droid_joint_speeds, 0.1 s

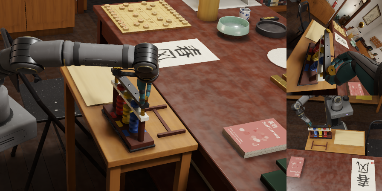R joints 89 53 60 54 -7 85 -82, 377 -379 187, 0 0 -100, 80 60 0, 32, tips 12 17 104, 20 62 105, 5 62 106. Torso joints 461. Base. Camera -472 -1236 944, 60 60 -53, 74 -67 6

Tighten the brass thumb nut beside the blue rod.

[-0.03, 0.02, -0.01, -0.07, -0.01, 0.03, 0.00, 0.61, 0.000, 0.000, 0.000, -0.005, -0.016, 0.000, 0.000, -0.010, 0.000, 0.000, 0.000, 0.000, 0.00]
